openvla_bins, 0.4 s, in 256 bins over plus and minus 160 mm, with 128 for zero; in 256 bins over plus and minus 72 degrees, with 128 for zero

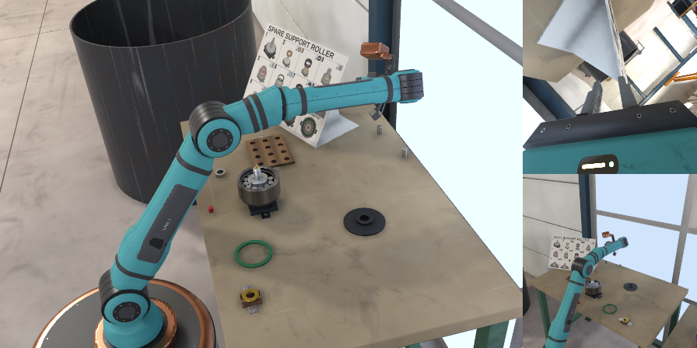R 276 -259 1819, -57 -7 82, -81 -10 -58, 30. Base. Camera 1063, -10 -80 -59

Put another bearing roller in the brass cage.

152 140 142 106 141 117 69 128 128 128
